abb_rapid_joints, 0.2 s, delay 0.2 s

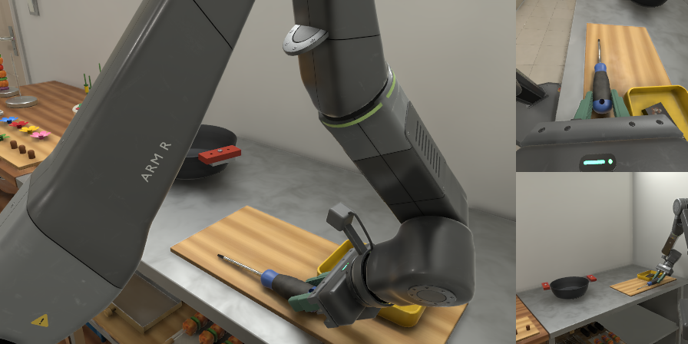R joints -25 45 94 49 70 29, 356 263 892, -52 54 -66, 61 78 16, 33. Torso joints 458. Base. Camera 295 -232 1312, -2 91 -41, 100 3 1
MoveAbsJ [-24.6,45.4,93.6,49.1,70.5,28.8], vmax, fine, tool0;
g_MoveTo 32.7;
Set_torso [458.4];
Set_base [0.0,0.0,0.0];

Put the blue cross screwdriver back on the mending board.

MoveAbsJ [-24.7,45.3,93.6,49.0,70.4,28.9], vmax, fine, tool0;
g_MoveTo 44.7;
Set_base [-0.1,0.1,0.0];
